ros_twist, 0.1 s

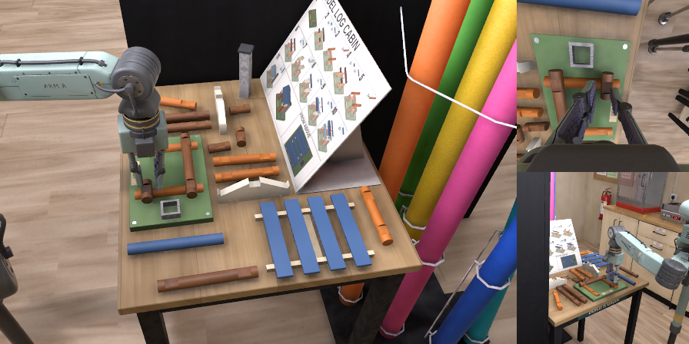R 426 304 63, -5 -1 -100, -99 -16 5, 25. Base. Camera 569 -360 773, 8 68 -73, 100 -8 3

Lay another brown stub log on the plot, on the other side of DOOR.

twist: {linear: {x: 0.156, y: 0.140, z: 0.052}, angular: {x: 0.09, y: -0.02, z: 1.06}}
gripper: {position: 0.058}
cmd_vel: {linear: {x: 0.000, y: 0.000}, angular: {z: 0.00}}
